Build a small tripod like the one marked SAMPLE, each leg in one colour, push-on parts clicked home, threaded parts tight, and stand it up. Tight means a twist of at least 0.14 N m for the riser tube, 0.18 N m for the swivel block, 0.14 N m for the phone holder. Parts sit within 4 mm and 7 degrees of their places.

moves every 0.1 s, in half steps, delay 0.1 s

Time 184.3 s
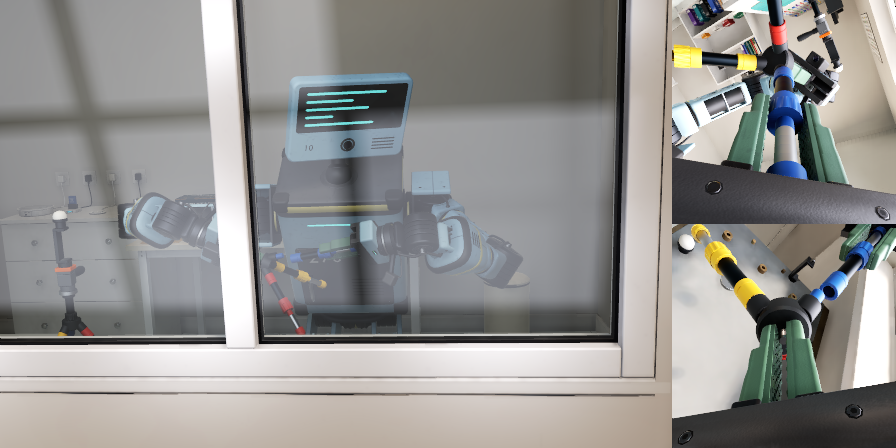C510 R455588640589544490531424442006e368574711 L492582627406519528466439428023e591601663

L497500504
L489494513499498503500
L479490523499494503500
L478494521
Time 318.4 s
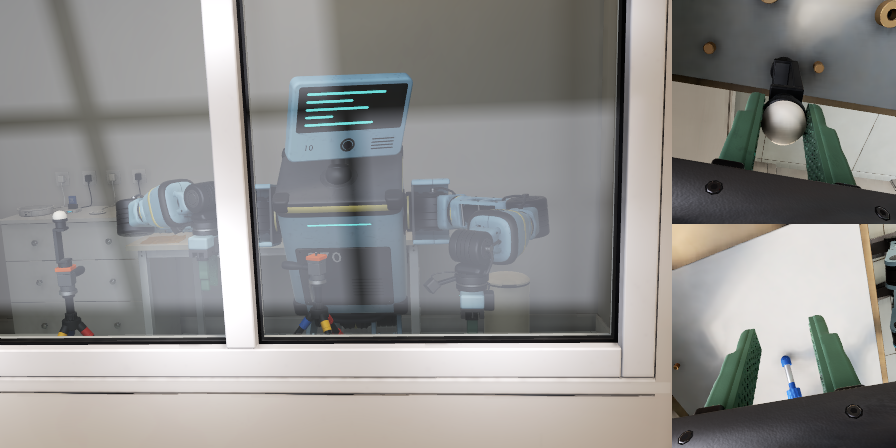C510 R420609667499600500521500598038e365573716 L568634610499600502515498599030e612576671

L504516498
L502504499e500492500
L501490497
L500476500500494500500
L498476501500460500500
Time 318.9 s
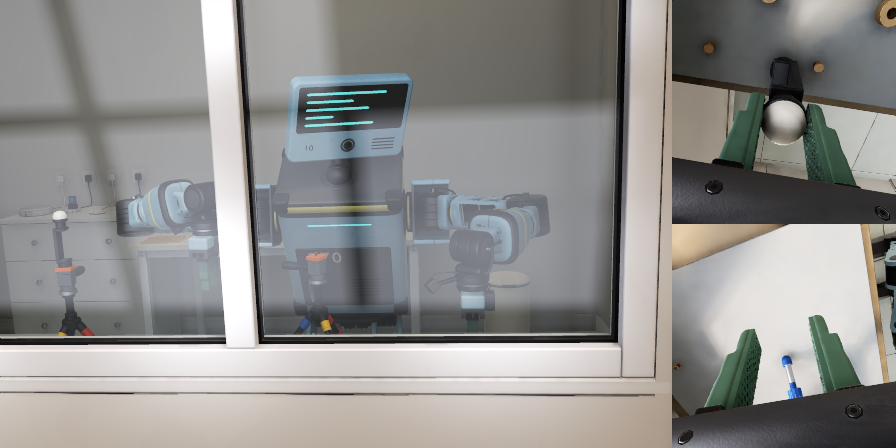C510 R420609667499600500521500598038e365573716 L568634609499600502515498599030e612574671

L498488501500422500500
L500498500499404498500e501492502
L500500500499400498500
L500498500500400500500
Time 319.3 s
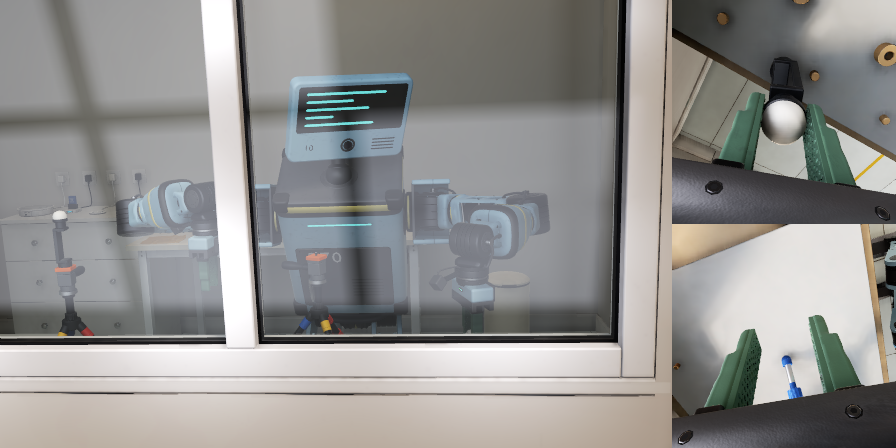C510 R420609667499600500521500598038e365573716 L568631610499600502468498595030e612573671

L496494502500404500500e501494502
L485462510500424500500
L469428519500448500500
L452414529500460500500
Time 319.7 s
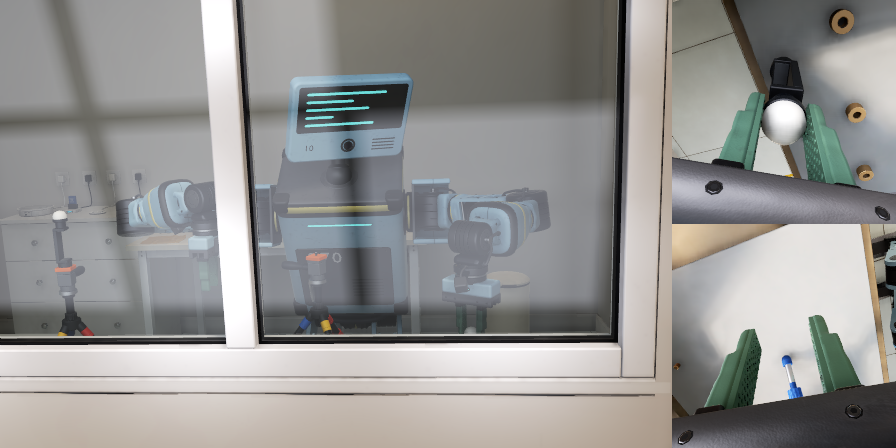C510 R420609667499600500521500598038e365573716 L567628610498600502416498555030e612571671

L441418535502462499500e479456495
L435422536502462499500e475452496
L434422538500462500500
L434422538500462500500
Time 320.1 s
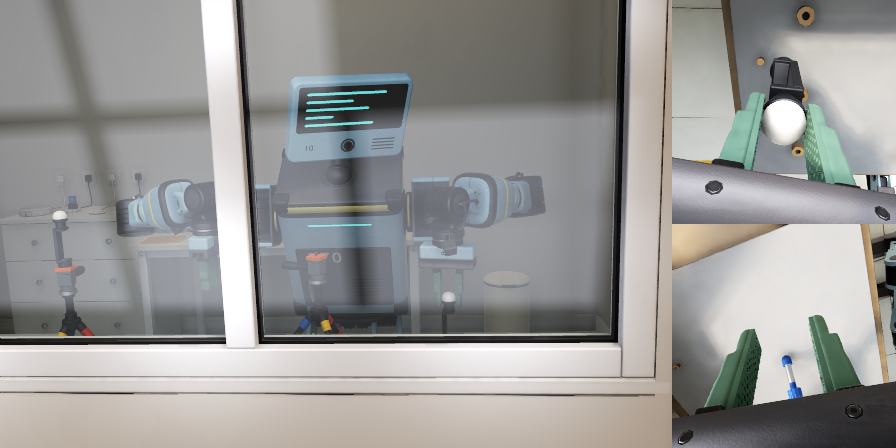C510 R420609667499600500521500598038e365573716 L555610617499600502404498528030e608562671

L436422537500462500500
L435422536500462500500
L436422537500462500500e456448499
L434422538500462500500e454444503
